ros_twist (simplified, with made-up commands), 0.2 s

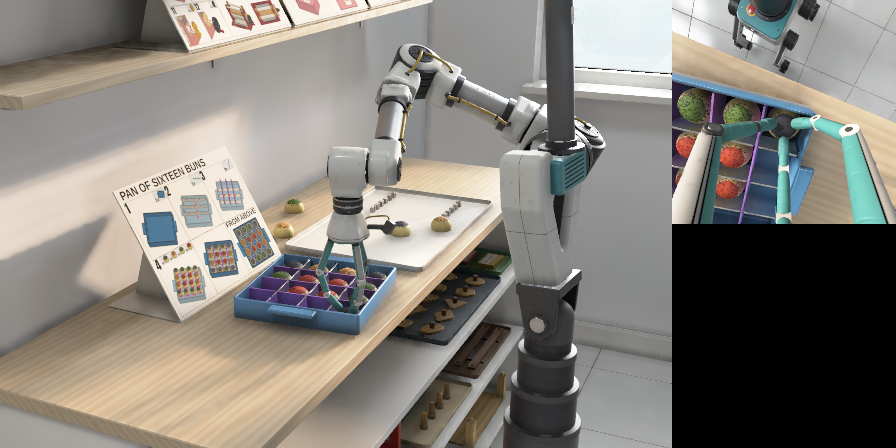R 335 252 47, 0 0 -100, 2 100 0, 23, tips 0 -18 200, 15 9 200, -15 8 200. Base. Camera -609 1709 821, 53 -79 -33, -83 -55 0

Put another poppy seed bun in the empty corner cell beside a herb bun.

twist: {linear: {x: 0.011, y: 0.008, z: -0.002}, angular: {x: 0.00, y: 0.00, z: 0.00}}
gripper: {position: 0.024}
thumb: {thumb_x: 0.000, thumb_y: 0.000, thumb_z: 0.000}
index: {index_x: 0.000, index_y: 0.000, index_z: 0.000}
middle: {middle_x: 0.000, middle_y: 0.000, middle_z: 0.000}
cmd_vel: {linear: {x: 0.000, y: 0.000}, angular: {z: 0.00}}
